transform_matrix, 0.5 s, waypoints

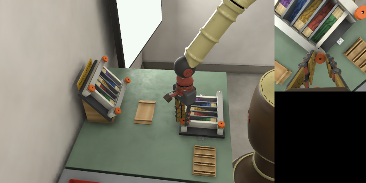R 501 182 83, 0 0 -100, -69 72 0, 28. Base. Camera 451 1081 1022, 20 -73 -65, -98 -19 -8
matrix: -0.723 -0.691 -0.002 0.501 -0.691 0.723 0.003 0.182 0.000 0.003 -1.000 0.083; gripper: 0.028
base: 0.000 0.000 0.000

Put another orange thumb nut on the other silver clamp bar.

matrix: -0.849 -0.529 -0.003 0.501 -0.529 0.849 0.002 0.183 0.002 0.003 -1.000 0.081; gripper: 0.043
